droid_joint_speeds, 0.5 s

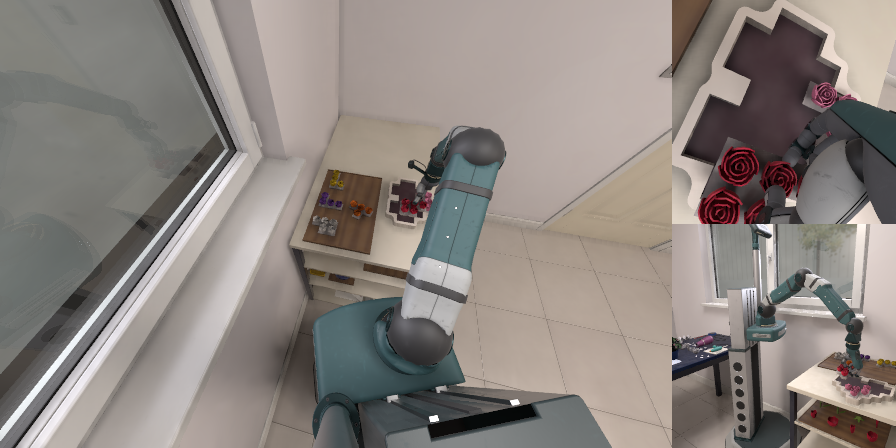R joints 29 51 81 48 12, 544 -245 83, -46 40 -79, 59 -53 -61, 13, tips 17 27 107, 17 65 108, 7 45 63. Torso joints 665. Base. Camera 10 163 805, 56 -8 -83, -15 -99 0

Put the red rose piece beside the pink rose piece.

[0.00, 0.11, -0.03, -0.07, -0.01, 1.00, 0.000, 0.000, 0.000, 0.000, 0.000, 0.000, 0.000, 0.000, 0.000, 0.000, 0.000, 0.000, 0.000]
